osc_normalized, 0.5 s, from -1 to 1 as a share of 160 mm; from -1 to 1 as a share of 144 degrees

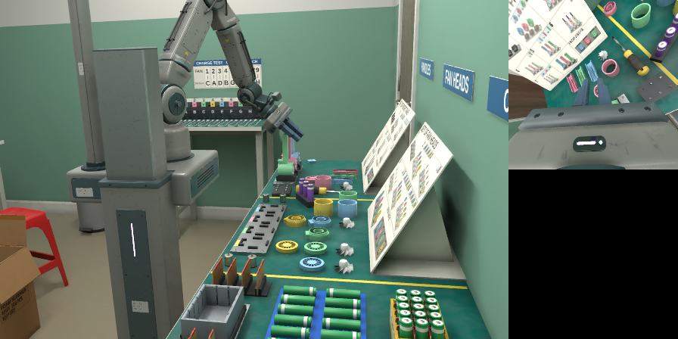R 381 -359 977, 1 -74 -67, -81 39 -45, 15. Base. Camera -1285 -548 1285, 95 20 -24, 20 -98 -4

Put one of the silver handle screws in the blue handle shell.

[-0.350, 0.151, -0.468, 0.197, -0.131, -0.154, 0.73, 0.000, 0.000, 0.000]
